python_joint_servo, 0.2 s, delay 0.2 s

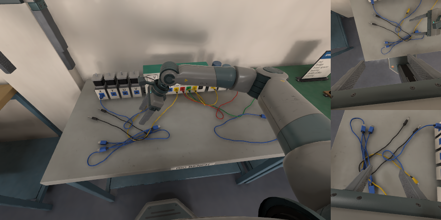R joints 78 26 -85 108 -96 63 -10, 550 56 87, 1 50 -87, 100 0 1, 80. L joints 141 48 -107 113 129 -98 62, 455 258 423, 0 0 -100, 0 -100 0, 128. Torso joints 729. Base. Camera 133 -8 591, 65 -8 -75, -12 -99 0
right.servo_j([1.358, 0.462, -1.484, 1.890, -1.679, 1.100, -0.180])
right.gripper.move(0.080)
left.servo_j([2.453, 0.841, -1.864, 1.967, 2.243, -1.707, 1.087])
left.gripper.move(0.128)
torso.move(0.729)
base.move(0.000, 0.000, 0.000)

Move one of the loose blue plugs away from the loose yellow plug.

right.servo_j([1.322, 0.604, -1.467, 1.934, -1.504, 1.149, -0.568])
right.gripper.move(0.044)
left.servo_j([2.452, 0.840, -1.865, 1.967, 2.242, -1.708, 1.086])
